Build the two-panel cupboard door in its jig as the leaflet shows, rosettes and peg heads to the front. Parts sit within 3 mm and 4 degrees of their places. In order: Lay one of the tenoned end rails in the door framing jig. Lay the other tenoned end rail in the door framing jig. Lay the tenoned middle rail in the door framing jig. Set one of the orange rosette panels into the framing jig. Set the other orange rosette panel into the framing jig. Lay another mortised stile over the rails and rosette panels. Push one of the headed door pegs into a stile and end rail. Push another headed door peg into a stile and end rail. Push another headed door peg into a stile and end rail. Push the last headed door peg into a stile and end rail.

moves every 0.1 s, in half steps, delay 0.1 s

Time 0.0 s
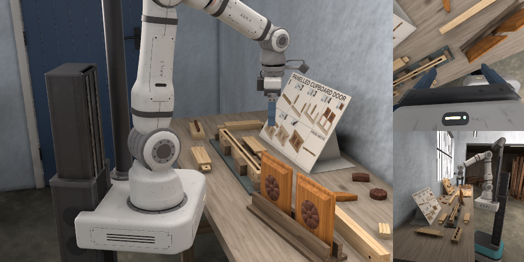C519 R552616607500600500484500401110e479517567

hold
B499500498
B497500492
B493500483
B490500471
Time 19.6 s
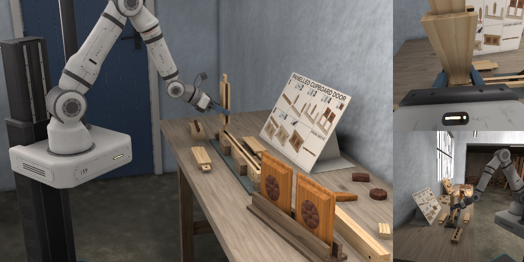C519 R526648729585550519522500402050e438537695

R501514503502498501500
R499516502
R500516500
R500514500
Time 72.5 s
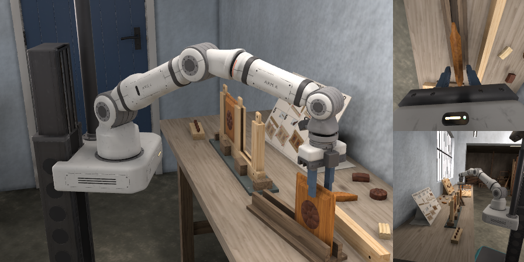C519 R573644537500600499591500542038e500570594

R500528500
hold
R500504500
hold
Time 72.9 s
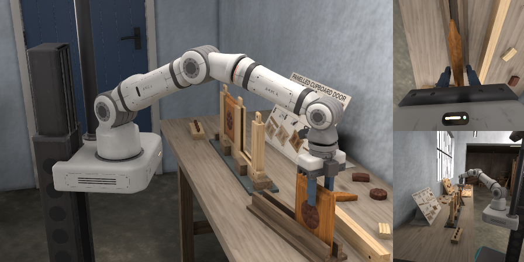C519 R573649537500600499591500542038e501572593

R500500500500500500462
hold
hold
hold
hold
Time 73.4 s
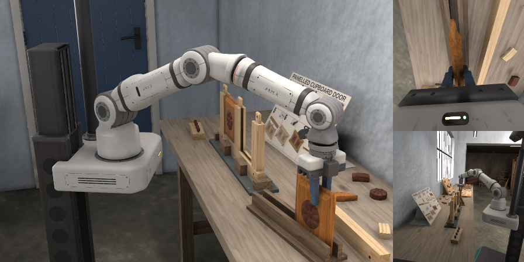C519 R573649537500600499591500542022e501572593

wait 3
R500482500
R500464500
R497442501500502500500
R491432507502502501500
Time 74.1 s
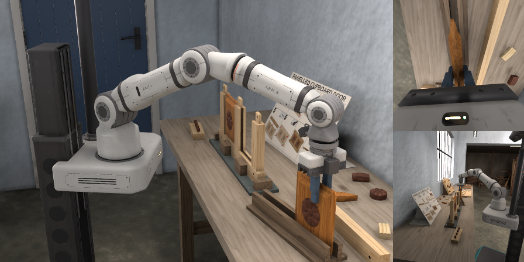C519 R573646537500600499591500542022e501571593

R480434523504504505500
R465440544507508509500
R450448566508512510500
R442450582507514511500
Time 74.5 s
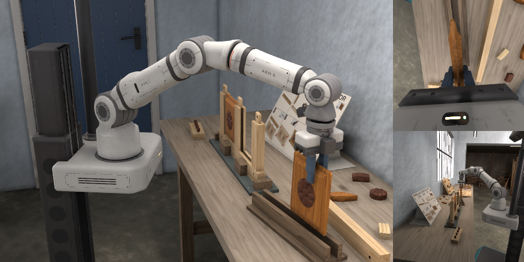C519 R569634541497600502592502539022e498564597

R441452593507514511500
R446452596506514513500
R450452596505514512500
R452452597504512509500
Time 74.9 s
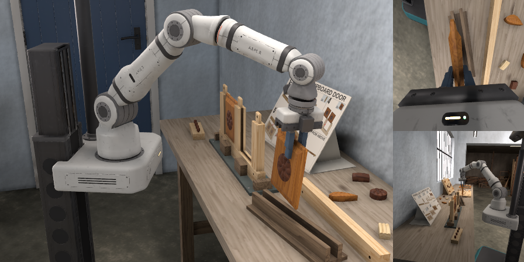C519 R559625557491599506595507531022e489547607

R456452599500510507500
R458452598499510506500
R465452600500508504500
R468452602500508504500
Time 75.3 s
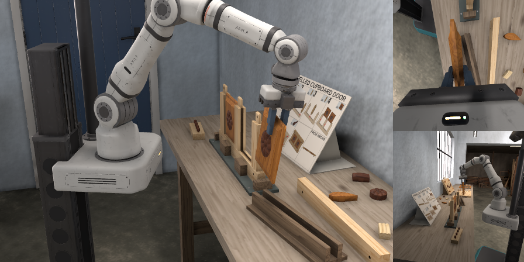C519 R549616576486599508597512523022e480535620

R470452603499506502500
R473452600496504500500
R478452601497502498500
R481452603497502498500
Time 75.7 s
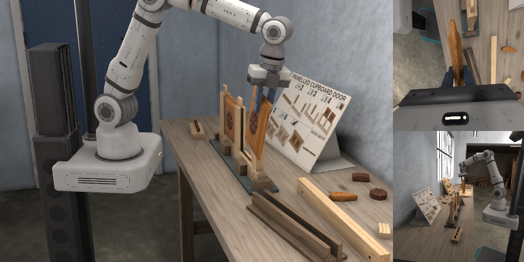C519 R542606599485599506597514518022e469526632

R486452603496500495500
R489452605495498492500
R492452604496498491500
R496454605498498492500
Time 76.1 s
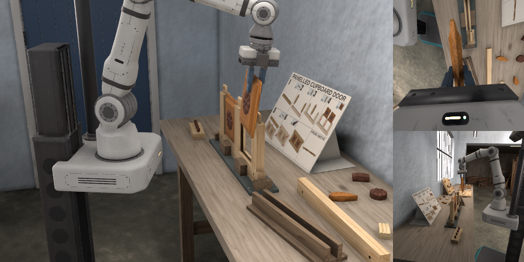C519 R539597620488599502598511517022e458521642

R502454603498496492500
R505454603499494490500
R509460596500494488500
R511472583502496489500
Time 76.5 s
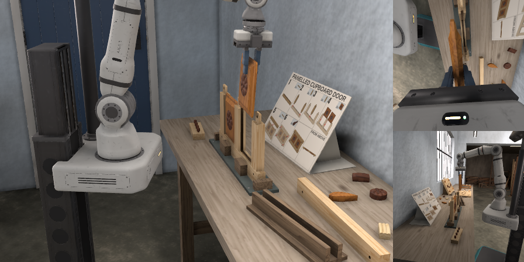C519 R539589639494600500598506519022e450519648

R512490558501496494500
R509504533
R505506512501500498500
hold
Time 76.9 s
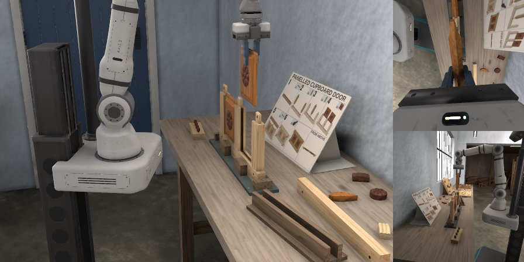C519 R541585654500600499597500522022e449518650

hold
hold
R500498500
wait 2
R500504500
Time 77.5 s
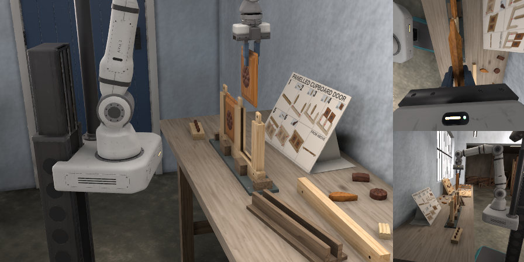C519 R541586655501600500598499522022e448518650

R501510498500498500500
R501520498
R501528498501498503500
R500534500
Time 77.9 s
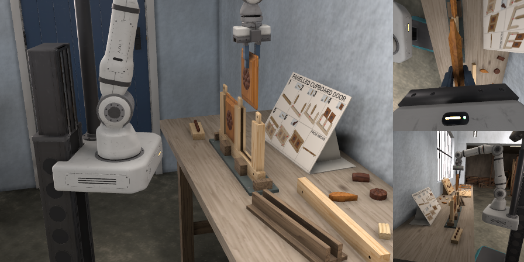C519 R541588655501600500597499523022e449519650

R500534500
R497528501
R497522501
R500516500
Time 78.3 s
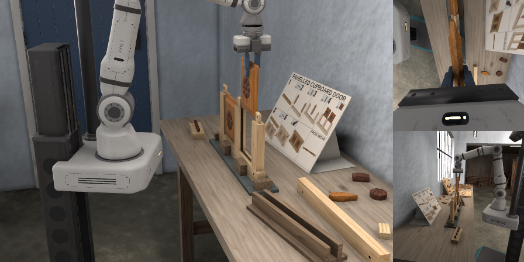C519 R541596655500600500597500523022e451519650

R500512500
hold
hold
hold
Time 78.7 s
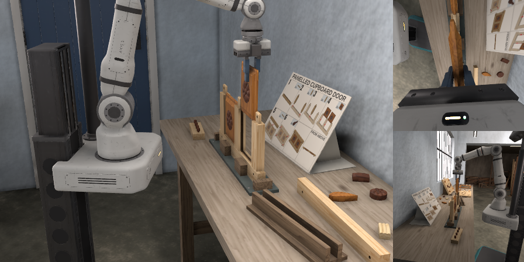C519 R541599655500600500597500523022e451519650

hold
R500514500
R500532500
R500550500
R498558499
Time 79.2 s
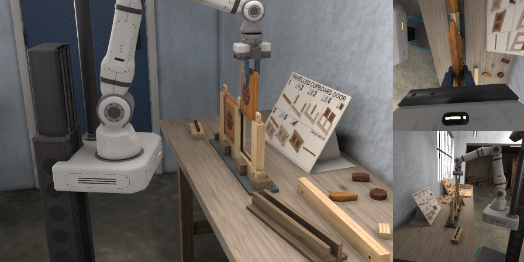C519 R541602655500600500597500523022e452519650

R497566501
R497568501
R500568500
R498566499
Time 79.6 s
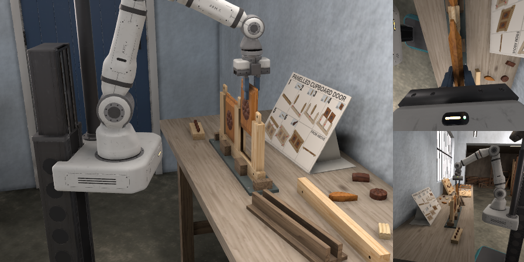C519 R541614655500600500597500523022e457520650

R498564499
R497560501
R498552499
R498542499
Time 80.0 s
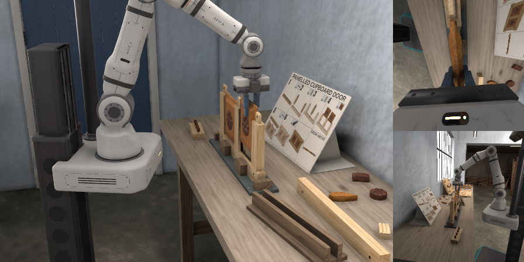C519 R541628655500600500597500523022e463522650

R498532499
R497524501
R499518502
R500512500500500500500
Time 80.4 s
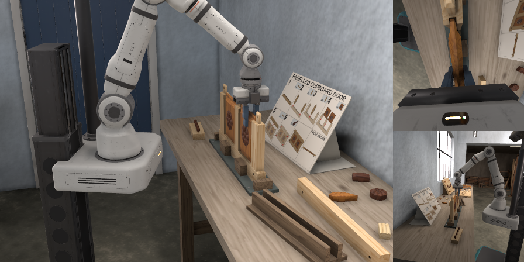C519 R541638654500600500597500523022e467524651

R498506499
hold
hold
hold
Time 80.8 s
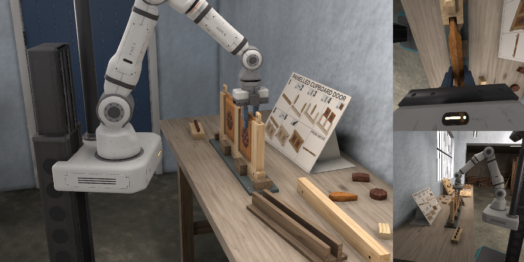C519 R541639655500600500597500523022e467524651

R501508498500500500516
hold
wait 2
R497500501
hold
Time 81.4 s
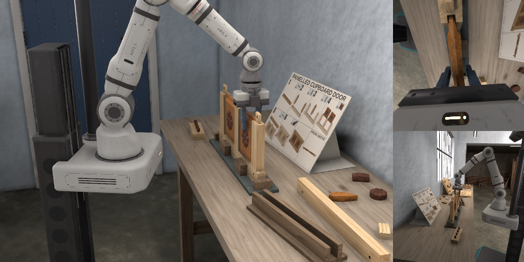C519 R541640654500600500597500523038e468524651

hold
hold
R500476500
R500452500
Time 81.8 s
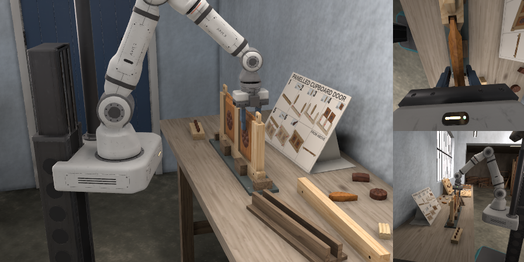C519 R541640655500600500597500523038e468524651

R500426500
R503416499500502500500
R505418496500508500500
R507430492499514497500
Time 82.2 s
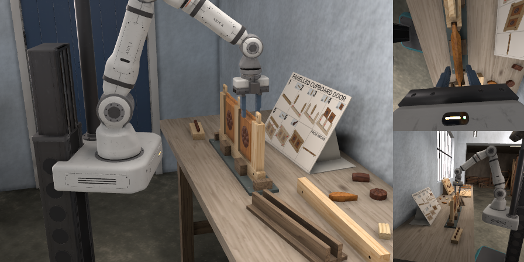C519 R541627655501600500597500523038e461522650

R513450487500524496500
R516464481501532494500
R520478477501538494500
R519484476502540497524
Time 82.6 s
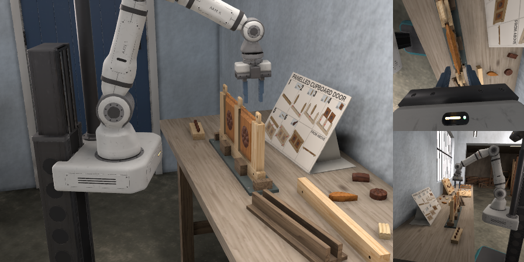C519 R543615652504600500600497507038e456520650

R519486476502540497500
R519488476502540497500
R519492476502540497500
R519494479501538498500
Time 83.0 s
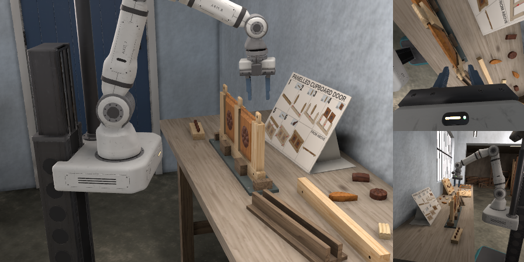C519 R547612647506600500597494478051e457520648

R520494477501538498500
R519494476502540497500
R517496475502540497500
R519496476504540498500
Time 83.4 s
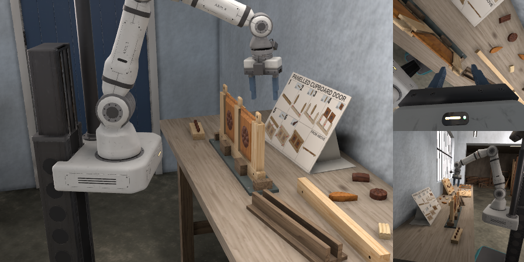C519 R551611642508600499587493452062e460521647

R520498477503540499500
R519500476503538499500
R519500476503538499500
R519500476503540499500
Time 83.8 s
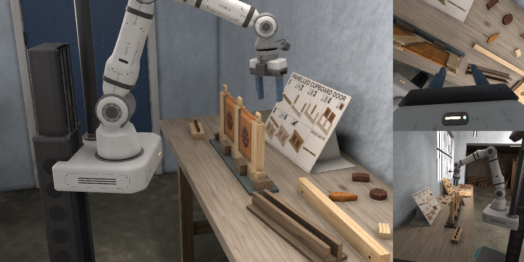C519 R555611638509600499570493429062e463522646

R519504476503540499500
R519504476503540499500
R517506475503540499500
R517506475503538499500
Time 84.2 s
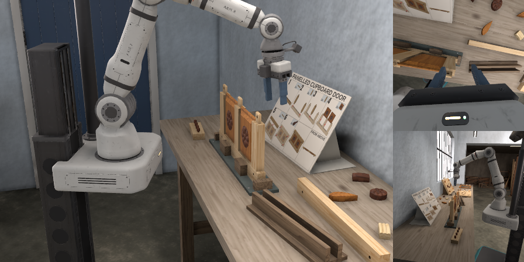C519 R559611633509600499547495412062e467524644

R519508476503538499500
R519508476503540499500
R519510476503540499500
R517512475503540499500
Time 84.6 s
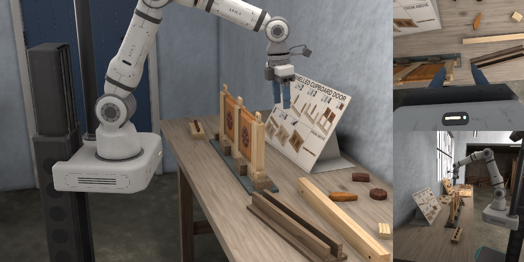C519 R563612628509600498524496403062e471526642

R519512476503538499500
R519514476503538502500
R517516475503540502500
R517516475503540499500
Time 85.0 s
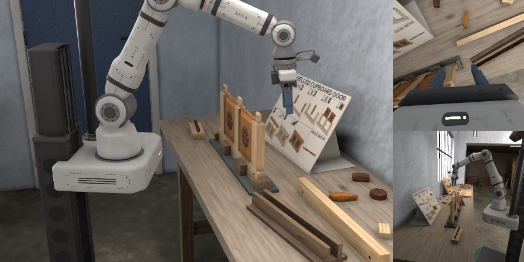C519 R567615623508600498493499400062e476528640

R519518476503540499500
R519518476502538501500
R519522476503538502500
R517520475503540502500
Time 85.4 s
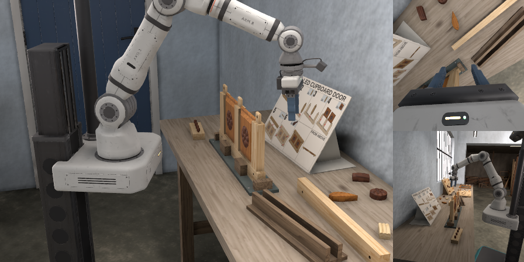C519 R571619618507600498465501406062e481531638

R517522475502540501500
R519524476502540501500
R519526476502538501500
R517526475502538501500
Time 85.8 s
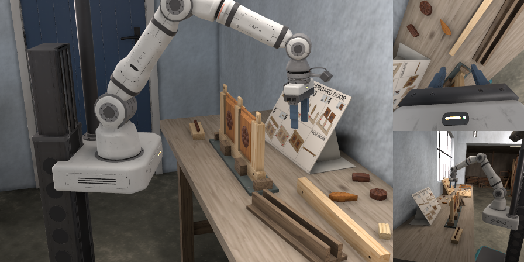C519 R574624613505600498440502420062e486535635

R517528475502540501500
R519530476502540501500
R519532476502540501500
R519534476503538502500
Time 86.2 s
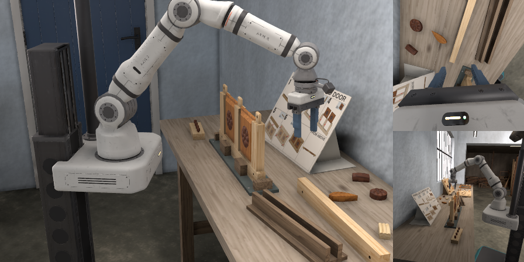C519 R578629607503600499420502440062e492540632

R517538475502538504500
R517540475501538503500
R514540480501534503500
R511534485501526503500
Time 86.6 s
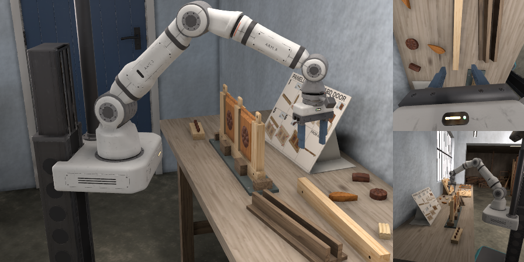C519 R581636603501600499408501462062e498546628

R506520490501514503500
R502506497
hold
hold
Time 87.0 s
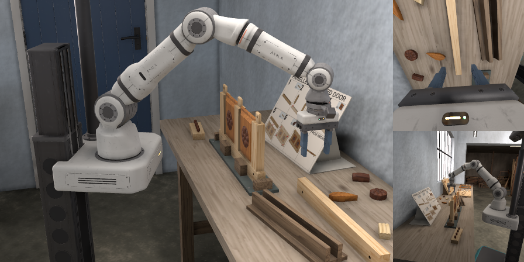C519 R584642600499600500403499476062e501550626

hold
R505512484
R509524468
R516540449501500498500
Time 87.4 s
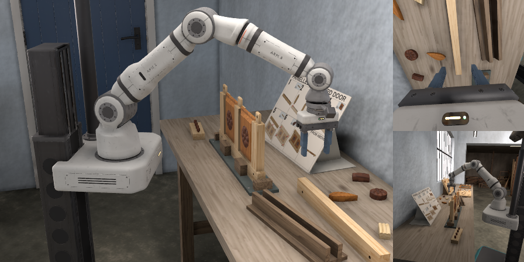C519 R584642599499600500403499476062e502550626

R518546441
R518550434
R519550432
R521550433
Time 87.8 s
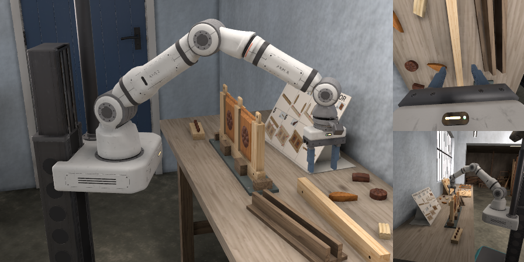C519 R587651588500600500403500476062e507559619

R520550435
R519550437
R517550440498500499482
R512548456
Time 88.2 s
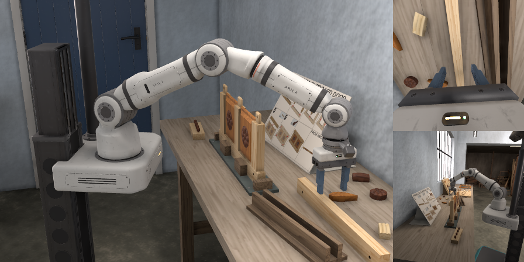C519 R591661576500600500403500476062e512573611

R507546472499498497500
R505542487
R501542494
R500542500
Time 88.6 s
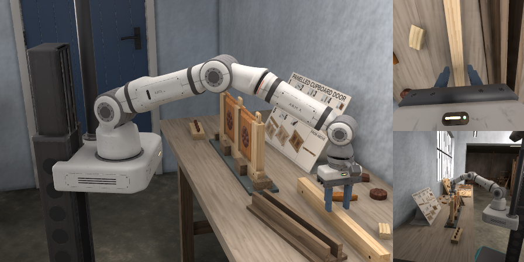C519 R593671568501600500403501475044e515582606

R500540500
R499532502
R500526500
R500512500
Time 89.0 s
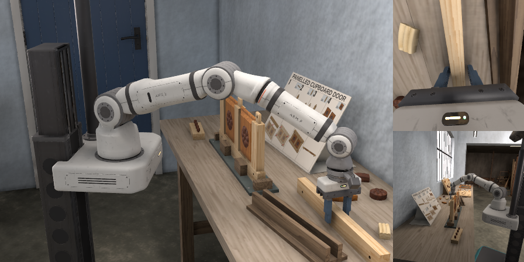C519 R594680567501600500403501475044e516587606

hold
hold
R497500501500500500460
R500500500500500500460
R500500500500500500460
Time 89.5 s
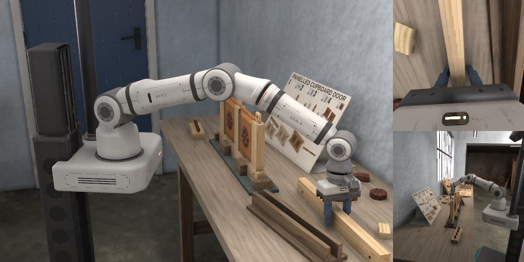C519 R594681567501600500403501475044e516587606

R500500500500500500460
hold
hold
hold
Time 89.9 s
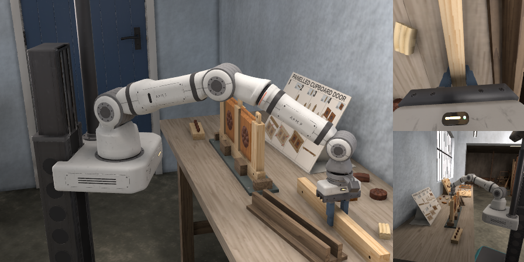C519 R594682567501600500403501475028e516588606

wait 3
R500482500
R499464502
R496440507500502500500
R488422516
R478412529501504503500
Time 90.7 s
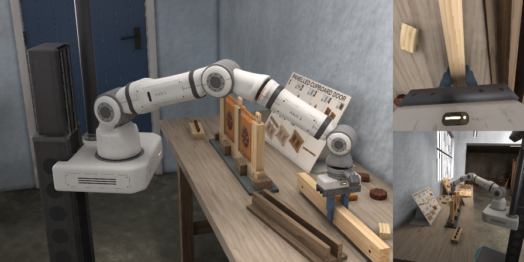C519 R593676568501600500403501476028e515584606

R468408542501504503500
R462410552501504503500
R458410559502506501500
R455414561502506501500
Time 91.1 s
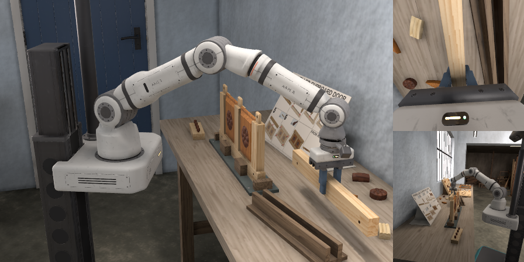C519 R588658576500600500402500478028e509566612

R454418563500506500500
R453420568500506500500
R452422569500506500500
R451424568500504500500
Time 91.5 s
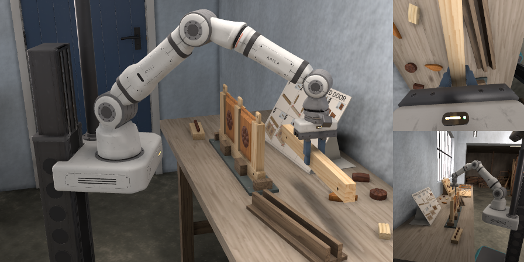C519 R578641589500600500401500483028e498549621

R450428570500504500500
R447432574501504498500
R446434575499504497500
R445438577499504497500
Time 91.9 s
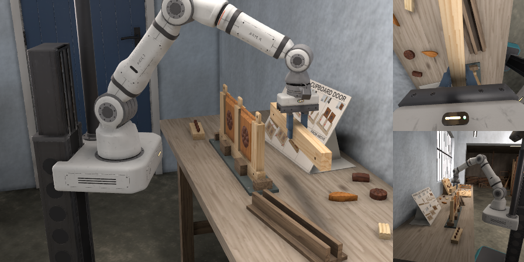C519 R568627603501600500401501486028e485535630

R444440579499504497500
R445446581500502496500
R444450583500500496500
R441456584500500496500
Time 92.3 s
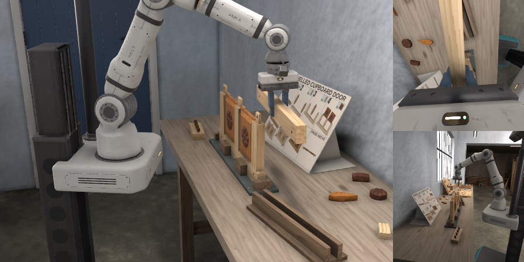C519 R556615619504600499401504489028e469525640

R440462586
R439468587502498497500
R438474589
R436482590503496499500
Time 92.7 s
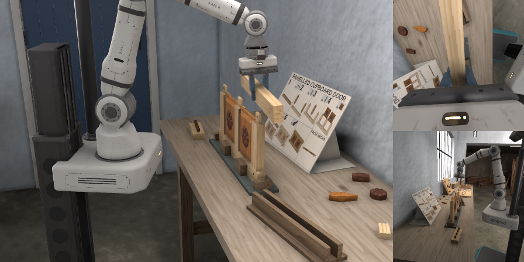C519 R544608637507600499401507489028e453519646

R435490591503494499500
R436498593502490501500
R437506591502490504500
R441520584500490507500
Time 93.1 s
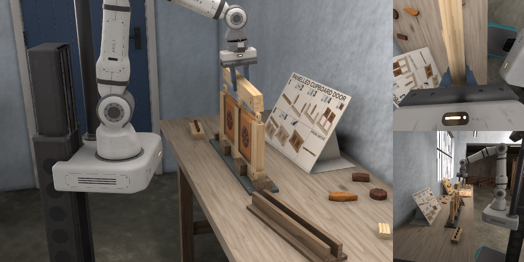C519 R531606655508600500401508485028e439517649

R446532573499490509500
R460536553499492509500
R476532532500496507500
R490518513
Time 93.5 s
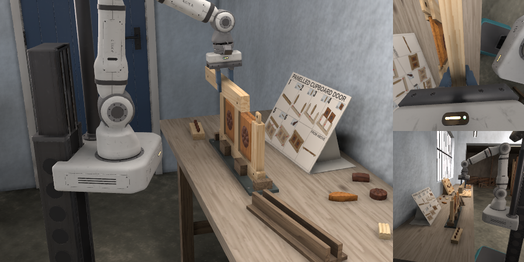C519 R520611670503600500402503478028e435517650

hold
R500498500
R500498500
hold
